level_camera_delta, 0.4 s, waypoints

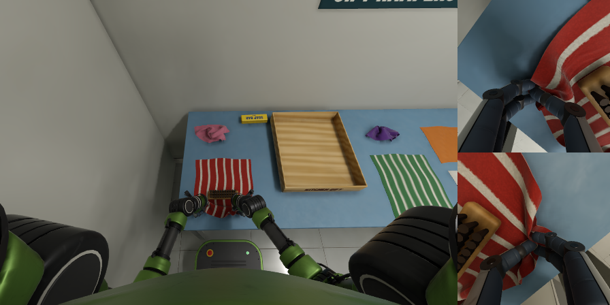R 55 982 230, 4 100 -3, 74 -5 -67, 0, tips 0 -5 142, 12 6 144, -12 6 144. L -141 983 225, -4 100 -3, 71 5 70, 0, tips 0 3 141, 12 -6 145, -12 -2 143. Base. Head 0 60. Camera 998, 0 87 50, 100 0 0

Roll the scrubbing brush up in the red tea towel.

R505485501500500500501t500518490i500486493m500485493 L496486502500500500500t500485492i500517492m500511494 B500500500 E500500
